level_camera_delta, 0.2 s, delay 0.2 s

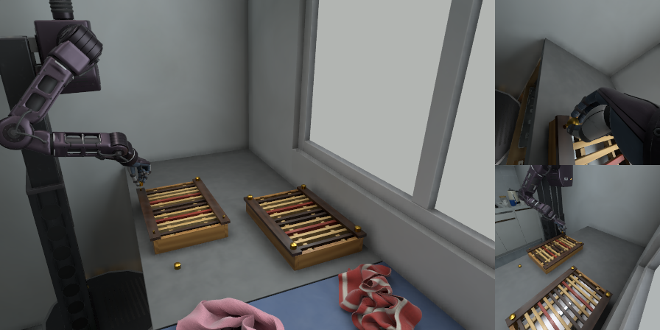R -391 518 1108, 3 100 2, 25 -2 97, 11, tips 12 30 104, 18 53 105, 3 54 104, -8 33 55, -18 33 50. Base. Camera 614, 0 38 92, 100 1 0

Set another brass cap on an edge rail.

R496509499500500497489t500509497i500496499m500496499r500500500l500500500 B500500500
